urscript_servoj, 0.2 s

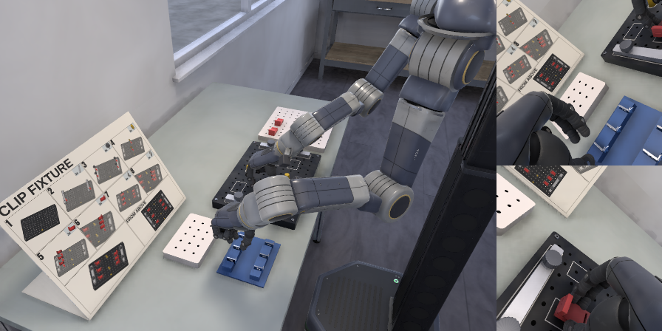R joints -37 36 -35 59 -15 -76 71, 442 173 31, -1 0 -100, 100 -1 -1, 18, tips 15 29 125, 23 62 126, 6 62 126, -10 43 56, -22 42 51. L joints 60 21 -12 86 39 -93 -67, 410 435 81, 0 0 -100, -90 43 0, 20, tips 15 -29 124, 24 -64 125, 6 -64 125, -10 -40 66, -22 -39 59. Torso joints 724. Base. Camera 196 962 709, 28 -76 -59, -94 -35 1
servoj([-0.6479, 0.6241, -0.6147, 1.0354, -0.2581, -1.3340, 1.2476]) # right
rq_move(207) # right
set_thumb([0.015, 0.029, 0.125]) # right
set_index([0.023, 0.062, 0.126]) # right
set_middle([0.006, 0.062, 0.126]) # right
set_ring([-0.010, 0.043, 0.056]) # right
set_little([-0.022, 0.042, 0.051]) # right
servoj([1.0404, 0.3580, -0.2016, 1.5031, 0.6827, -1.6203, -1.1679]) # left
rq_move(203) # left
set_thumb([0.015, -0.029, 0.124]) # left
set_index([0.024, -0.064, 0.125]) # left
set_middle([0.006, -0.064, 0.125]) # left
set_ring([-0.010, -0.040, 0.066]) # left
set_little([-0.022, -0.039, 0.059]) # left
set_torso([0.724])
set_base([0.000, 0.000, 0.0000])

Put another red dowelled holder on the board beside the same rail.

servoj([-0.6491, 0.6187, -0.6158, 1.0233, -0.2620, -1.3190, 1.2553]) # right
rq_move(247) # right
set_thumb([0.017, 0.053, 0.116]) # right
set_index([0.022, 0.049, 0.122]) # right
set_middle([0.005, 0.051, 0.121]) # right
set_ring([-0.010, 0.042, 0.056]) # right
set_little([-0.021, 0.041, 0.051]) # right
set_thumb([0.015, -0.030, 0.124]) # left
set_little([-0.021, -0.040, 0.059]) # left
set_base([0.000, 0.000, 0.0001])
